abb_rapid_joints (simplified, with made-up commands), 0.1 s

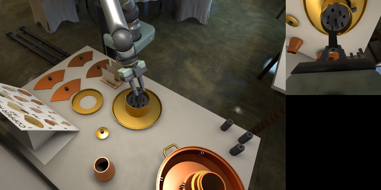R joints 96 31 51 112 -13 24 -29, 409 -412 883, 48 -13 -87, 25 97 -1, 29. Torso joints 408. Base. Camera 660 -803 1456, -31 53 -79, 82 57 6
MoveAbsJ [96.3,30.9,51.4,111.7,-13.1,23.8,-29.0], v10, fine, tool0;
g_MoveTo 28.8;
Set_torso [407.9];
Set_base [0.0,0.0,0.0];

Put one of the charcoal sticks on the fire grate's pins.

MoveAbsJ [94.9,31.8,49.7,112.3,-14.0,22.0,-28.5], v100, fine, tool0;
g_MoveTo 18.7;
